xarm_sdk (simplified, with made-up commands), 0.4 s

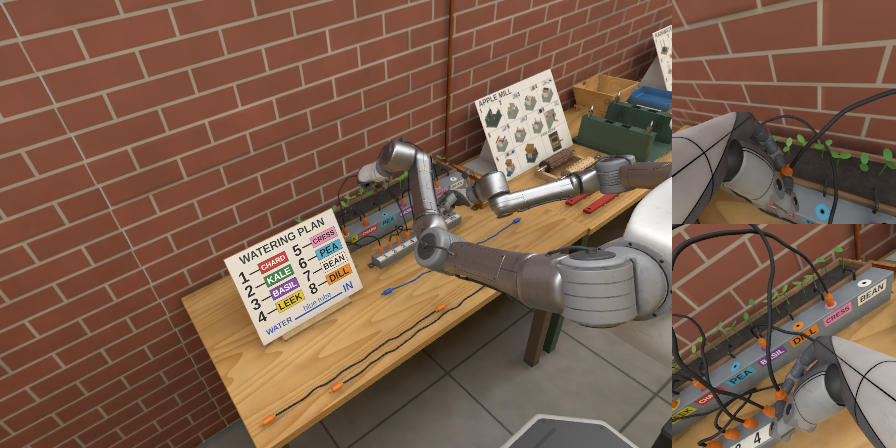R 757 -61 108, 27 80 -53, 80 -49 -34, 2, tips 17 37 122, 19 62 122, 7 49 67, -11 46 60. L 885 78 220, 23 -33 -91, -79 -61 2, 2, tips 18 -38 122, 19 -63 124, 7 -48 67, -11 -47 60. Base. Camera -105 800 1003, 70 -39 -60, -56 -82 -12
right.set_servo_cartesian([756.8, -60.8, 108.2, -147.6, -51.0, 32.3])
right.set_gripper_position(18)
right.move_thumb(17.5, 37.1, 121.9)
right.move_index(19.0, 62.4, 122.5)
right.move_middle(7.2, 48.7, 67.3)
right.move_ring(-11.2, 46.4, 59.9)
left.set_servo_cartesian([885.1, 78.1, 220.5, 178.5, -23.9, -51.8])
left.set_gripper_position(14)
left.move_thumb(17.6, -37.8, 122.0)
left.move_index(19.3, -63.0, 123.8)
left.move_middle(7.0, -48.4, 67.2)
left.move_ring(-11.3, -46.8, 60.4)
base.move(0.0, 0.0, 0.0)

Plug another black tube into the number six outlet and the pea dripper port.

right.set_servo_cartesian([771.9, -54.3, 85.4, -159.1, -51.7, 40.8])
right.set_gripper_position(0)
right.move_thumb(17.5, 47.6, 118.4)
right.move_index(20.5, 52.9, 118.4)
right.move_middle(7.2, 48.4, 67.6)
right.move_ring(-11.2, 46.3, 59.8)
left.set_servo_cartesian([890.9, 47.1, 156.7, 178.1, -30.7, -51.6])
left.set_gripper_position(3)
left.move_thumb(19.6, -55.3, 114.4)
left.move_index(21.9, -46.9, 115.2)
left.move_middle(7.0, -48.3, 67.6)
left.move_ring(-11.2, -46.5, 59.9)
base.move(-0.1, 0.0, 0.0)
